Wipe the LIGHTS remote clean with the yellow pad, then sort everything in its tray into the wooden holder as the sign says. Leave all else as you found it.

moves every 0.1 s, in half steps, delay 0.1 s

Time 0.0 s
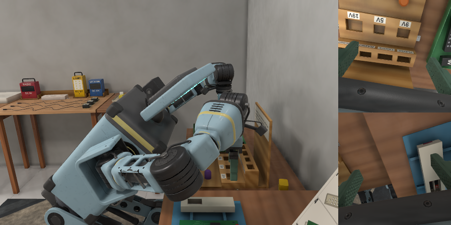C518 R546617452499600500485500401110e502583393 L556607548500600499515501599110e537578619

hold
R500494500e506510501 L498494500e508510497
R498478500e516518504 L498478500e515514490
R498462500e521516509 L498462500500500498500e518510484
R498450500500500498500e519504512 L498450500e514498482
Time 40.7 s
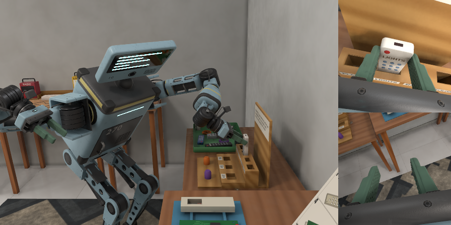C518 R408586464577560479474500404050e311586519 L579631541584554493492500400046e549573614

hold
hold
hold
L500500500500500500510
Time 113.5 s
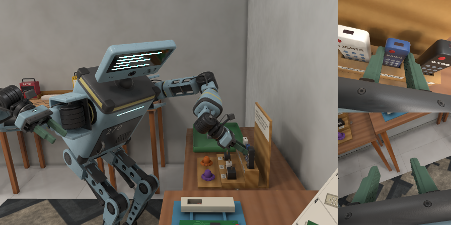C518 R408586465577560479474500404050e311586519 L577636525580560494492500400033e544575600

L500506500
hold
hold
L500500500500500500510
hold
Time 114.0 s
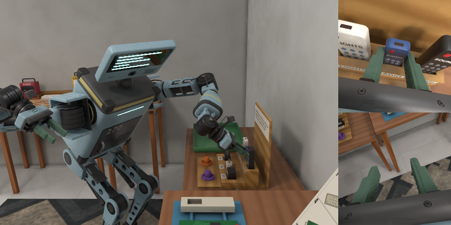C518 R408586465577560479474500404050e311586519 L577637525580560493492500400042e544576600

hold
hold
L496496500
L490490501
L479480504
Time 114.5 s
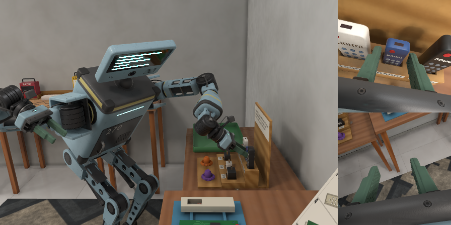C518 R408586465577560479474500404050e311586519 L576636525580560494492500400043e544575600

L469470508498498502500e497474506
L465470520489490507520e502474516
L465476536478482511500e512484534
L473488557467470520500e523494557
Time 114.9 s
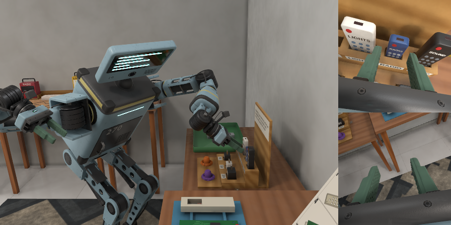C518 R408586464577560479474500404050e311586519 L569631529578563494497494400051e545570605

L481504576458458527500
L487514589454448531500
L490522596453440535500
L492522598454436533500
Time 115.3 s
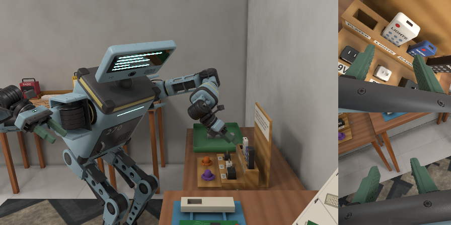C518 R408586464577560479474500403050e311586519 L565631546565576495533466412063e552574624

L492522600456434529500e513528604
L492520600459432525500e504522601
L492520600461428519500e497524602
L492520602462426515500e489526603
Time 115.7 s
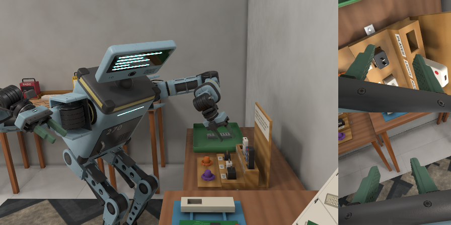C518 R408586465577560479474500403050e311586519 L563636568550587497577455455063e553580647

L494520602462424511500
L495516602463424509500
L495518602465424510500
L494518600467422508500
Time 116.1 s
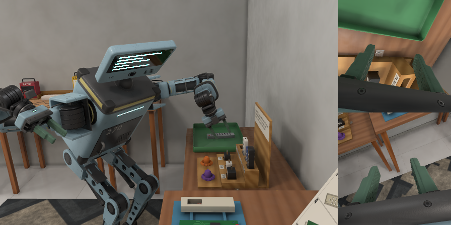C518 R408586465577560479474500403050e311586519 L562640591543590498589458519063e547586672

L494518602467420508500
L495516602467422506500
L495518602469422506500
L496518598471422507500
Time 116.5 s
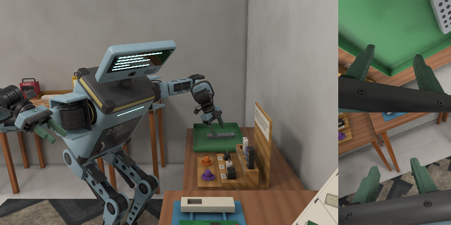C518 R408586465577560479474500403050e311586519 L561644614539592499562475575063e532590694

L494516596471426507500
Re500500500 L495514586475434505500e417512566
L495512570479444504500
L496508546488462503500
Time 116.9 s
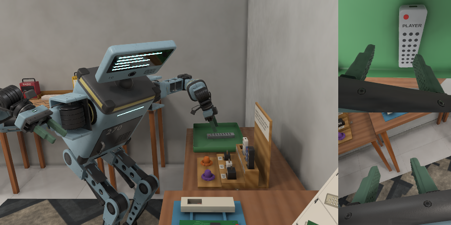C518 R408586465577560479474500403050e311586519 L560647634535594499514496599063e514592709

L500504520496484501500
hold
L500500500500500500500
hold
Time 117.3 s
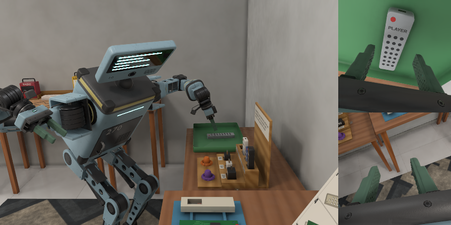C518 R408586464577560479474500404050e311586519 L560648638534594499502500600063e512592710

L500500500
L504510499
L512526497
L518536498500498500500
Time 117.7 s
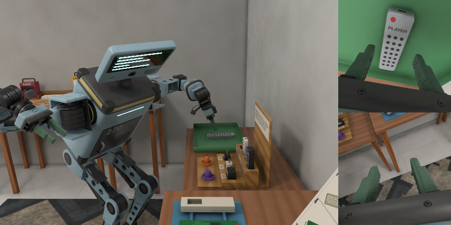C518 R408586465577560479474500404050e311586519 L560650638534594499502500600063e513592710

L518542498
L516538498
L514532500
L508522501
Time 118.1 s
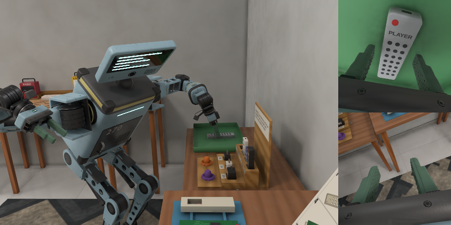C518 R408586464577561479474500404050e311586519 L564658638534594500501500600063e516592708

L502510500
hold
hold
L500500500500500500468
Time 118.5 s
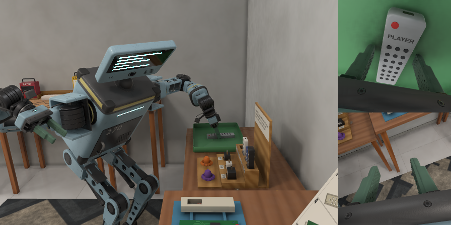C518 R408586464577560479474500404050e311586519 L565660638534594500501500600063e516592707

hold
hold
hold
hold
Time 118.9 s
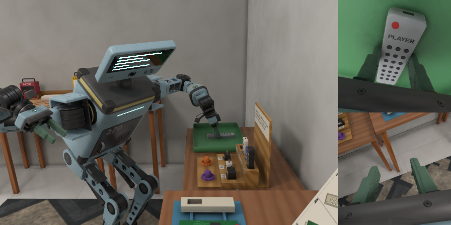C518 R408586465577560479474500404050e311586519 L565660638534594500501500600042e516592707

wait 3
L500478500
L500454498500502500500
L503436494502508498500
L507430489507518495500e506502499
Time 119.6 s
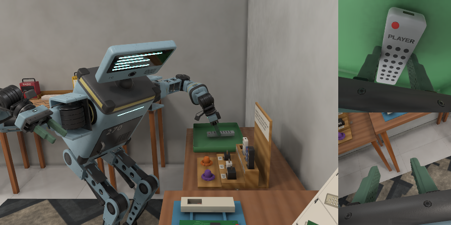C518 R408586465577560479474500404050e311586519 L565653637534594499502500600042e515591708

L513430477513534490500e515504490
L518434468520548484500
L519442458527560481500
L522448448531566480500
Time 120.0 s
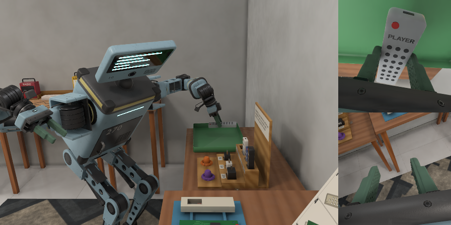C518 R408586465577560479474500404050e311586519 L568638632543590499531486594042e520591705

L521456442535568478500
L520462438537568476500
L516466435541566477500
L514470433543564477500
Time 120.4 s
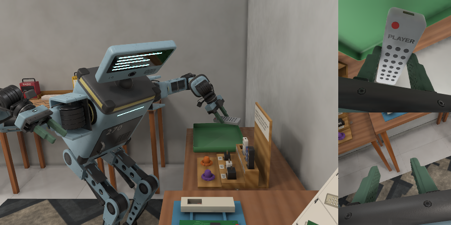C518 R408586465577561479474500404050e311586519 L572629619557582497567456559042e531589695

L513474429545562475500e552486440
L513474429549560476500e548484435
L513474429551558476500e547482433
L511478429553554476500
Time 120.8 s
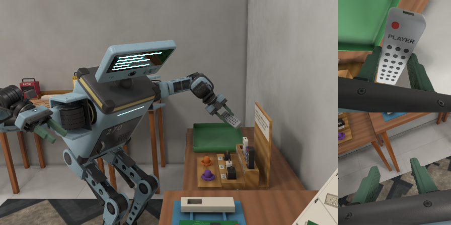C518 R408586465577561479474500404050e311586519 L575623601570571496571429496042e542586680

L511478427556552475500
L509482427558552475500
L507486428559548475500
L507486426560546473500e522476418
